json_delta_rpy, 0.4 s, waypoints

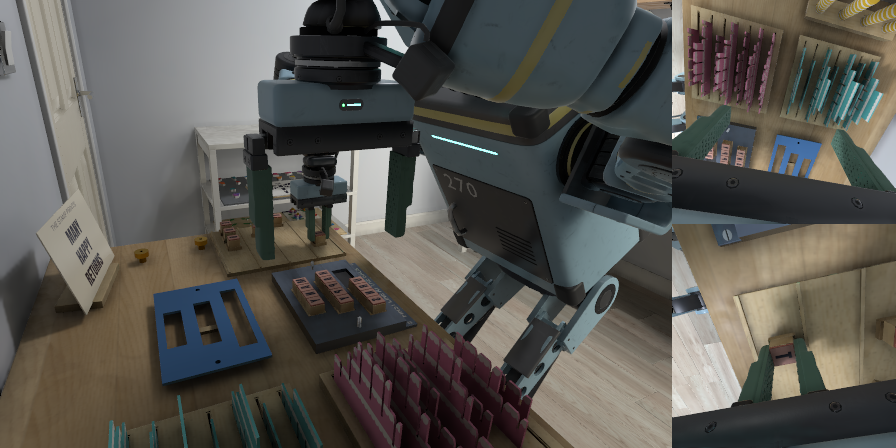R 384 -180 25, 0 -1 -100, 100 -3 0, 23. L 596 294 255, 0 1 -100, 100 -5 0, 110. Base. Camera 752 587 398, -44 -82 -38, -89 46 3

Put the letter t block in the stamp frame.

{"right": {"position": {"x": 4.5, "y": 26.7, "z": 43.1}, "rotation": {"roll": 0.1, "pitch": 0.3, "yaw": 0.0}, "grip": 0.11}, "base": {"forward": -0.1, "left": -0.2, "turn_left": 0.0}}
